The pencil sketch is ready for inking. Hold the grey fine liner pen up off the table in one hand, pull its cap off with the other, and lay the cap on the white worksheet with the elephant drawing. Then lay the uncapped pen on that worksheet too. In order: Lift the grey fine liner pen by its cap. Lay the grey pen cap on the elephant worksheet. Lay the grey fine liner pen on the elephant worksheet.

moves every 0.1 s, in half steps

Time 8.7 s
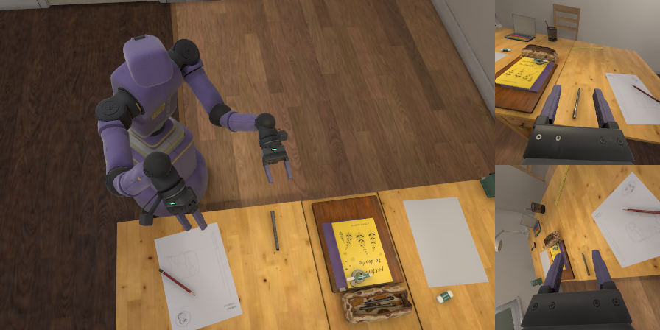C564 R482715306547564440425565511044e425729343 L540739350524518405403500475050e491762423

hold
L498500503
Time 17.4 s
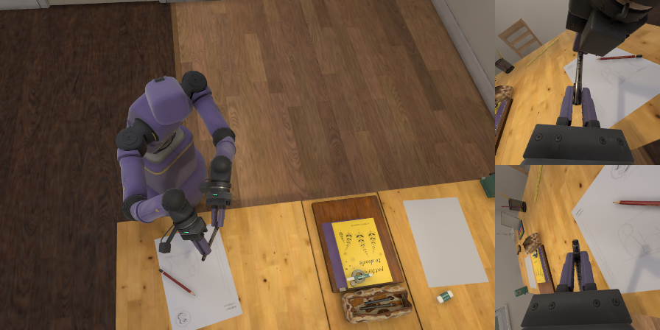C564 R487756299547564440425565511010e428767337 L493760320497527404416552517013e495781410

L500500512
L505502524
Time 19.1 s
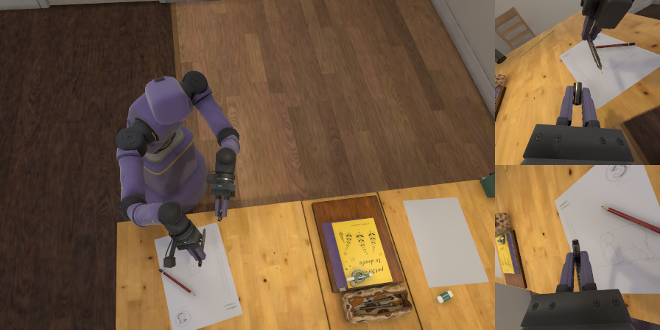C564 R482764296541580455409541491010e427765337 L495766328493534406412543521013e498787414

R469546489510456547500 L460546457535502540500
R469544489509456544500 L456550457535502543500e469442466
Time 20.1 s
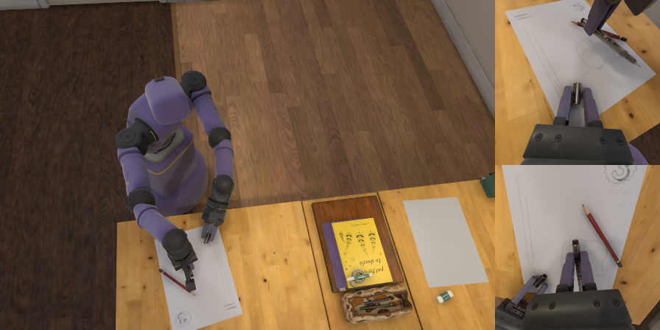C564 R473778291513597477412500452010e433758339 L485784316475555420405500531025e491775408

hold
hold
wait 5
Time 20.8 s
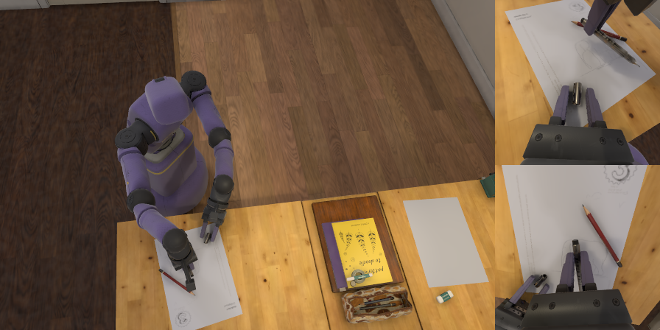C564 R473778291513597477412500452010e433758339 L485784316474555420405500531026e491775407

R497502505 L499492511
R497506505 L500484516500500500540
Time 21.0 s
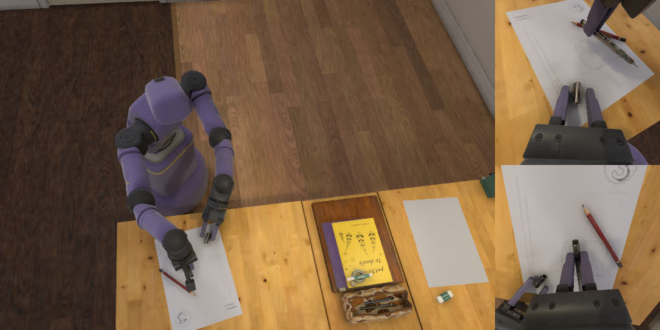C564 R473778291513597477412500452010e433759339 L485783317475555420405500531026e491775408

R496512507 L504474525500500500540
R496518507 L507462536500500500538
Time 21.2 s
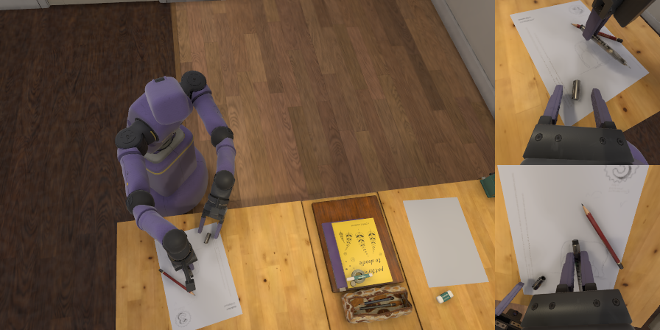C564 R473780291512597477412500452010e433760339 L486780319475555420405500530051e493776409

R498522508 L512456553
R498522508 L515456566
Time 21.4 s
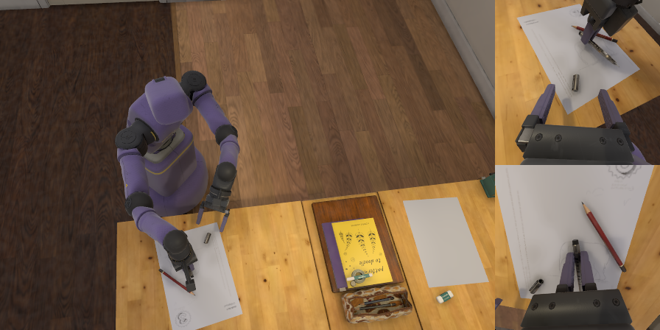C564 R473782291512597477412500452010e431762338 L487776324475555420405500530068e497776411

R499518506 L516456578e534518529
R497514505500502500500 L518454586e515530518
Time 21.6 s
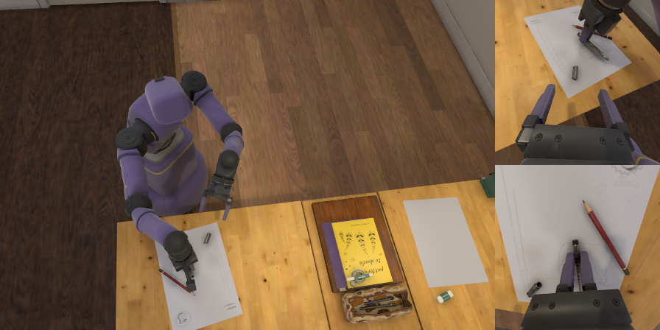C564 R473784292512597477412500452010e430764338 L489770334475555420405500530068e502778415

R497508505 L519458584e501532507
R498504503 L519464575e495522502
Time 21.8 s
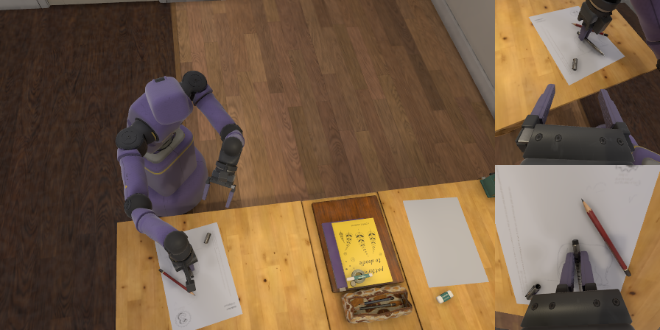C564 R472785292512597477412500453010e430765337 L492766343475555420405500530068e502782416

L514474556e494510499
R497498505500500500513 L507484536e497504498
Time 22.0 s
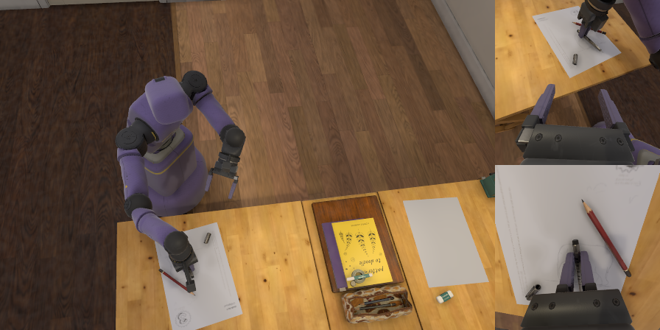C564 R473785292512597477412500453010e430765337 L493763348475555420405500530068e501784416

L502492517
L499496506
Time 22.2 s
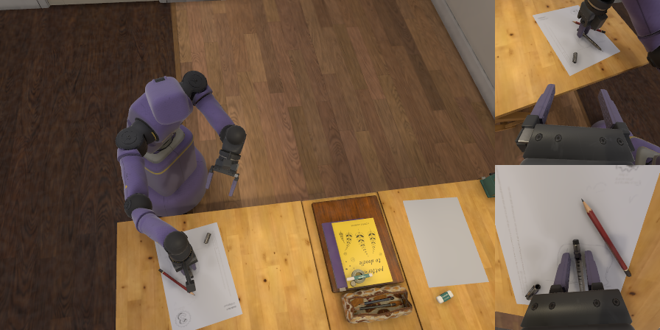C564 R472785292512597477412500453022e430765337 L493763349475555420405500530068e501784416

R500498504
hold
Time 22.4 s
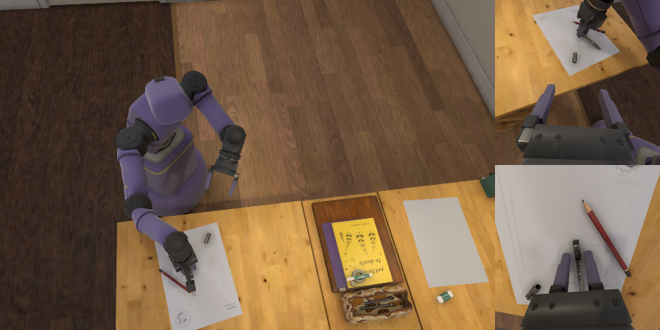C564 R473785291512597477412500453023e430765337 L493763349475555421405500531068e501784416

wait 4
L499498502
hold
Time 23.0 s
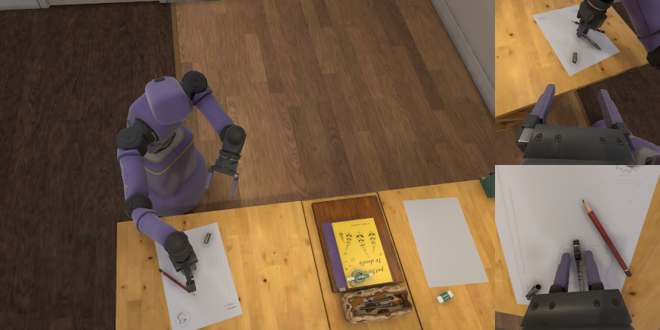C564 R473785291512597477412500453023e430765338 L493763349475555421405500531068e501784416

hold
hold
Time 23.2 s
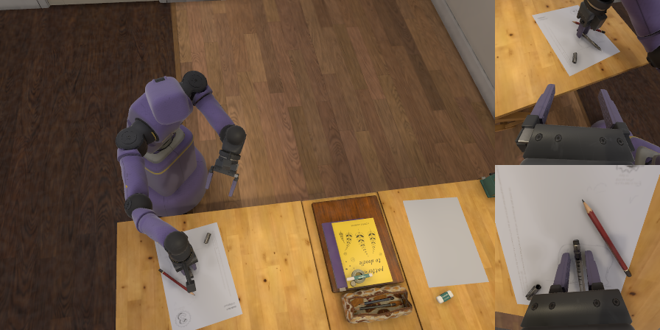C564 R473785291512597477412500453023e430765338 L493763349475555421405500531068e501784416

R497492505
R497482505498500499540
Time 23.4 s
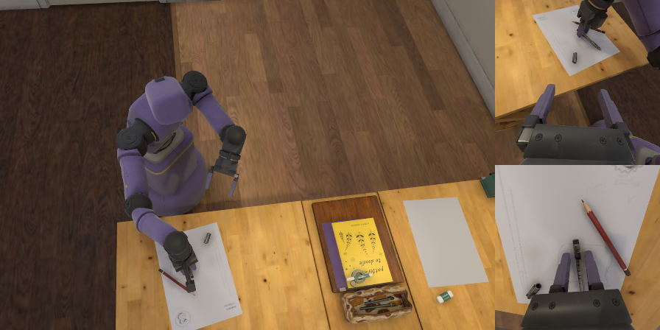C564 R472784291512597477412500453023e430764338 L493763349475555421405500531068e501784416

R496466507497500498540
R492452507495500497540
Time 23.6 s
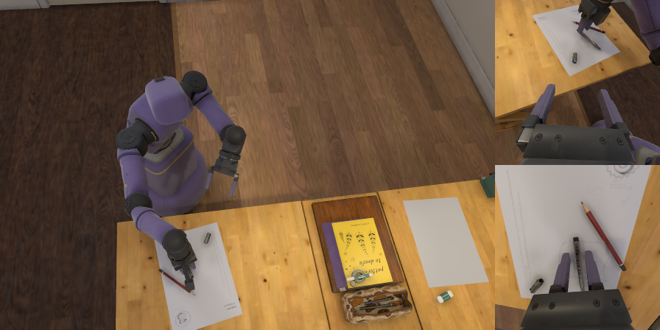C564 R472780292513596476412500453023e431763338 L493763349475555421405500531068e501784416

R482438511490500494540e486476501
R474428513483500490540e465474496 Le498500499
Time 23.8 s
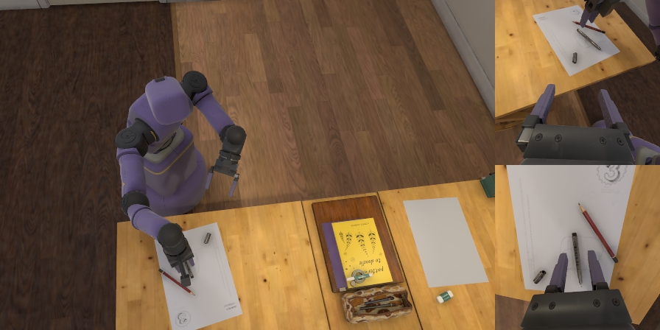C564 R471775292515595473412500453031e429760338 L493763349474555421405500531068e501784416

R467424514479500488537e455476498
R467428514479500488500e456478500
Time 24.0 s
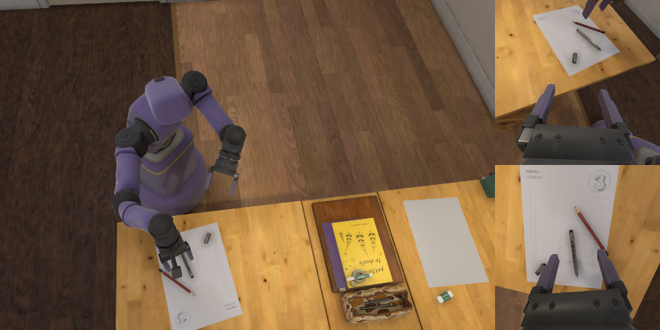C564 R466765293520591463412500453063e423757337 L493763349474555421405500531068e501784416

R475448511483500493500e469486503 L501500503
R484468507489500496500e486488501
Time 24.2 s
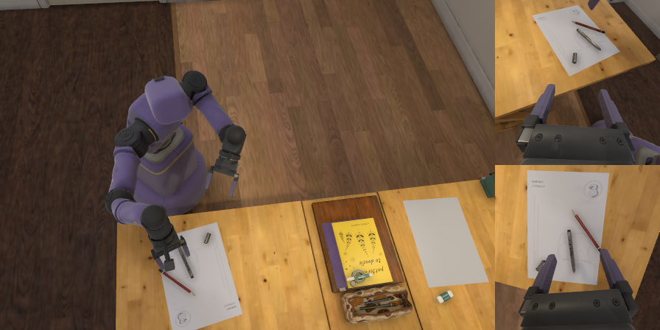C564 R464760294522588458412500453068e419755337 L493763349474555421405500531068e501784416

R493484505
R497494505
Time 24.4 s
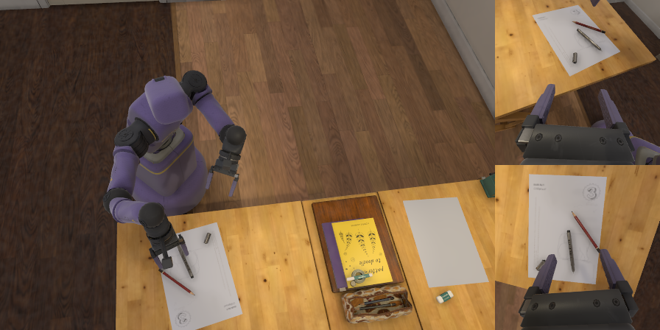C564 R463759294523588457412500453068e417755337 L493763349474555421405500531068e501784416

hold
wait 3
R499498502
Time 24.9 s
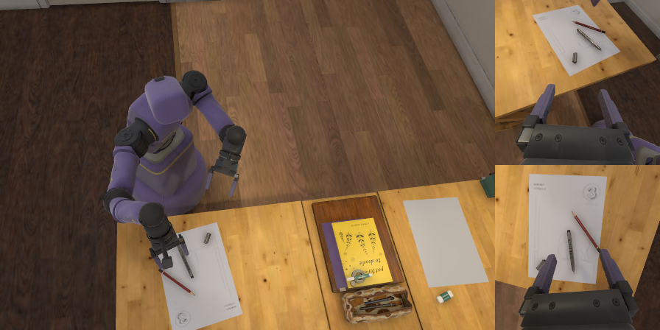C564 R464759294523588457412500453068e417754337 L493763349475555421405500531068e501784416

hold
R501496503
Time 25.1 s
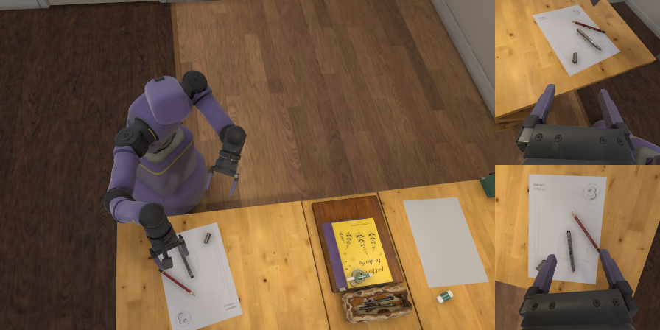C564 R464759294523588457412500453068e417754337 L493763349475555421405500531068e501784416

hold
hold
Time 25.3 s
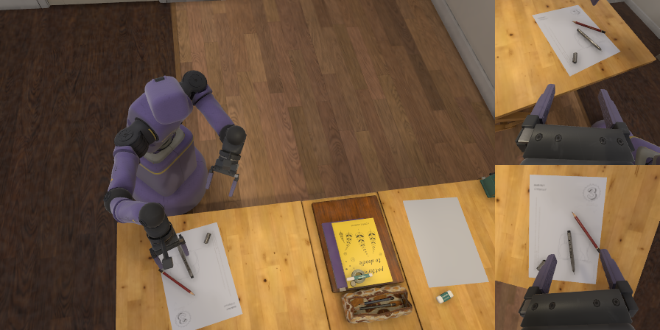C564 R464758294523588457412500453068e418754338 L493763349475555421405500531068e501784416

hold
hold
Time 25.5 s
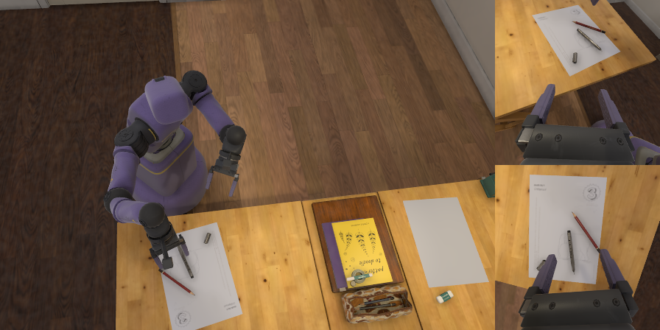C564 R464758294523588457412500453068e418754338 L493763349475555421405500531068e501784416

hold
hold
